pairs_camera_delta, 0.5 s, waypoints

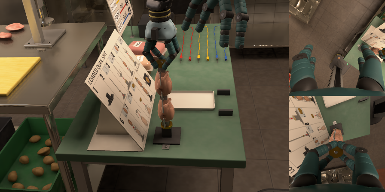R 54 -100 991, 8 85 53, 91 15 -39, 0, tips 20 -6 127, 19 8 129, -19 13 130, -19 -15 130. L 133 -126 665, -19 92 34, -43 -39 82, 112, tips 19 66 131, 19 -66 131, -19 -66 131, -19 66 131. Base. Camera 729, -9 -84 -53

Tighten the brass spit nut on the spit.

R: position x=-1 y=-2 z=+0 rotation rx=+3.3 ry=+31.6 rz=+19.8 thumb thumb_x=-2 thumb_y=+5 thumb_z=-3 index index_x=+0 index_y=-15 index_z=-8 middle middle_x=+0 middle_y=-20 middle_z=-10 ring ring_x=+0 ring_y=+21 ring_z=-10 | L: position x=+0 y=+0 z=+0 | base forward=+0 left=+0 turn_left=+0.0
